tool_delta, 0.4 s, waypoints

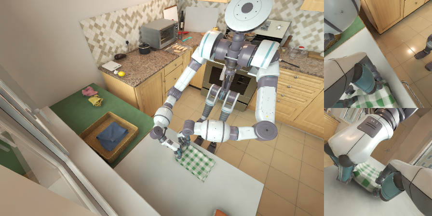R 91 1066 536, 33 91 -26, 71 -42 -56, 1, tips 22 43 154, 31 65 154, 5 64 156. L 161 1066 636, 33 91 -26, 71 -42 -56, 0, tips 20 -40 154, 28 -60 154, 5 -62 155. Base. Camera 1859, -3 71 70, 100 4 0

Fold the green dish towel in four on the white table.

R500500499500500500529t499482500i499522501m501526500 L500500500500500500531t502515500i501473502m500473501 B500500500
